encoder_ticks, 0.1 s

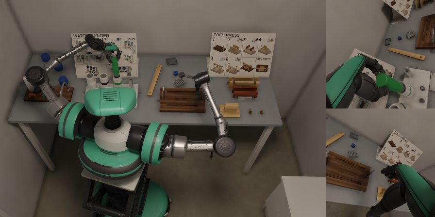R joints 95 81 -55 120 -98 88 -144, 462 -317 306, 0 0 -100, 100 1 0, 96, tips 15 -12 123, 21 106 124, 4 106 125, -13 107 122, -28 104 102. L joints -49 118 74 102 101 -63 12, 548 214 284, 0 -2 -100, -88 48 -1, 28, tips 15 -25 124, 24 -68 125, 6 -68 125, -10 -43 55, -22 -42 50. Torso joints 217. Base. Camera -593 -422 1533, 57 16 -80, 29 -96 1
3127,2970,1425,3409,936,3049,415,96,15,-12,123,21,106,124,4,106,125,-13,107,122,-28,104,102,1493,3396,2896,3207,3194,1334,2186,28,15,-25,124,24,-68,125,6,-68,125,-10,-43,55,-22,-42,50,217,0,0,2048

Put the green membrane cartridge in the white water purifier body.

3127,2970,1424,3409,936,3048,414,96,15,-12,123,21,106,124,4,106,125,-13,107,122,-28,104,102,1497,3389,2855,3227,3182,1373,2195,13,17,-52,115,22,-54,121,5,-55,120,-11,-44,55,-22,-42,50,217,0,0,2048
